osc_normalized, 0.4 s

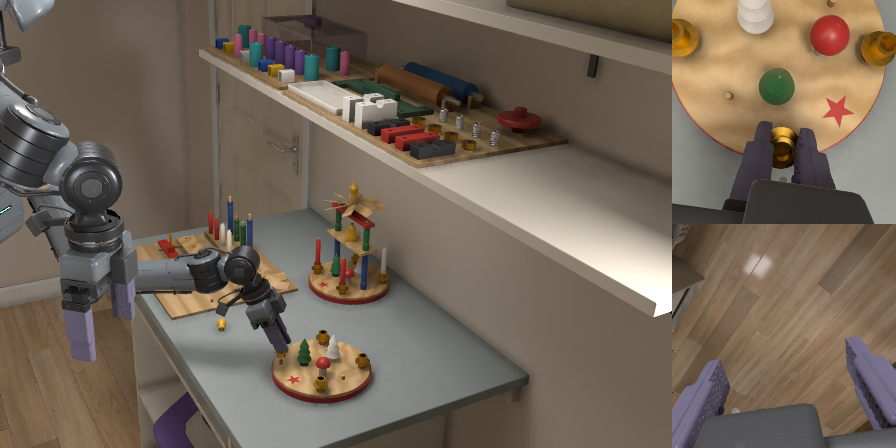R 541 -374 503, 0 0 -100, 0 -100 0, 94. L 585 288 79, 43 3 -90, 8 -100 0, 20. Base. Camera 1002 -1143 1043, -19 89 -41, 97 22 4

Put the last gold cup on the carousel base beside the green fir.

[0.000, 0.000, 0.000, 0.000, 0.000, 0.000, -1.00, -0.001, 0.001, -0.085, 0.000, 0.000, 0.000, 0.66, 0.000, 0.000, 0.000]
